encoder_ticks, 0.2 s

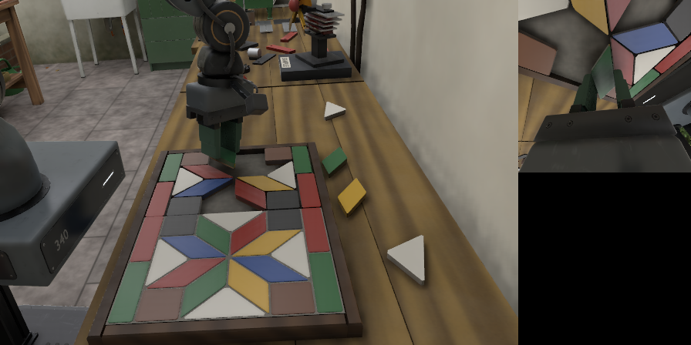R joints -22 18 123 -6 46 -115, 391 116 41, -9 -11 -99, -62 -77 14, 30. Torso joints 329. Camera 541 -528 365, -12 86 -50, 99 10 -6
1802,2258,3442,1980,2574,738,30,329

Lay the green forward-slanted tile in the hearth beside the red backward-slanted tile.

1796,2274,3434,1968,2581,753,24,329
